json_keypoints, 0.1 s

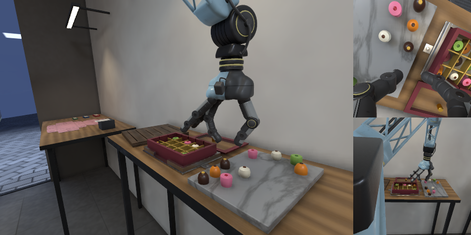R 637 -440 84, -1 5 -100, -22 97 5, 34, tips 0 -30 176, 30 124 157, 0 28 178, -30 125 157. Camera 221 -690 232, 66 73 -18, 73 -68 -6
{"arm": {"points": [638.5, -445.2, 203.8, 642.8, -466.2, 82.6, 630.9, -413.3, 85.2], "thumb": [0.0, -29.7, 175.8], "index": [30.3, 124.3, 157.1], "middle": [0.0, 27.9, 178.4], "ring": [-30.3, 124.6, 157.1]}}

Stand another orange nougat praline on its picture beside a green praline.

{"arm": {"points": [653.1, -502.0, 204.1, 654.3, -525.8, 83.3, 650.1, -470.9, 85.0], "index": [30.3, 123.9, 157.7], "ring": [-30.3, 124.0, 157.6]}}
